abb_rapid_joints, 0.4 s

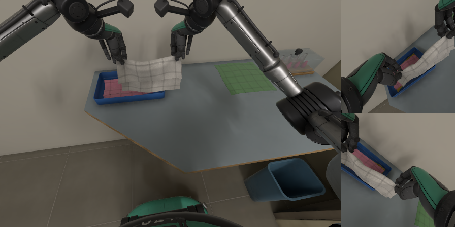R joints 67 32 -43 101 45 -90 39, 579 -106 203, -1 8 -100, 99 14 1, 0, tips 15 44 122, 21 55 125, 4 54 124, -13 50 122, -27 52 109. L joints 82 38 -63 101 56 -81 49, 575 83 205, -1 -9 -100, -99 14 -1, 0, tips 15 -44 122, 21 -57 126, 4 -54 125, -12 -50 121, -28 -52 109. Torso joints 247. Base. Head -9 46. Camera 131 -12 471, 60 -10 -80, -15 -99 2
T_ROB_R: MoveAbsJ [66.8,31.9,-43.1,100.8,45.2,-89.9,38.8], vmax, fine, tool0;
T_ROB_R: g_MoveTo 0.0;
T_ROB_R: Set_thumb [15.0,43.7,121.5];
T_ROB_R: Set_index [21.0,55.3,125.1];
T_ROB_R: Set_middle [4.2,54.1,123.9];
T_ROB_R: Set_ring [-12.5,49.9,121.7];
T_ROB_R: Set_little [-27.2,52.4,109.3];
T_ROB_L: MoveAbsJ [81.7,37.7,-62.8,100.5,55.5,-81.1,49.3], vmax, fine, tool0;
T_ROB_L: g_MoveTo 0.0;
T_ROB_L: Set_thumb [15.1,-43.8,122.1];
T_ROB_L: Set_index [21.4,-56.8,125.7];
T_ROB_L: Set_middle [3.6,-54.0,124.7];
T_ROB_L: Set_ring [-12.3,-49.8,121.5];
T_ROB_L: Set_little [-27.8,-51.6,109.3];
Set_torso [247.1];
Set_base [0.0,0.0,0.0];
Set_head [-8.6,45.9];

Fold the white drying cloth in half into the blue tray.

T_ROB_R: MoveAbsJ [70.2,22.8,-47.4,94.0,40.5,-89.5,41.7], vmax, fine, tool0;
T_ROB_R: Set_thumb [18.0,60.6,113.5];
T_ROB_R: Set_index [19.9,41.5,119.2];
T_ROB_R: Set_middle [4.6,49.9,121.9];
T_ROB_R: Set_ring [-12.6,50.3,121.7];
T_ROB_R: Set_little [-27.1,52.3,109.3];
T_ROB_L: MoveAbsJ [80.7,44.8,-61.6,99.2,59.5,-76.9,42.4], vmax, fine, tool0;
T_ROB_L: Set_thumb [17.8,-62.3,113.4];
T_ROB_L: Set_index [19.9,-42.9,120.3];
T_ROB_L: Set_middle [4.2,-48.6,122.3];
T_ROB_L: Set_ring [-12.4,-49.7,121.5];
Set_head [-8.7,45.9];
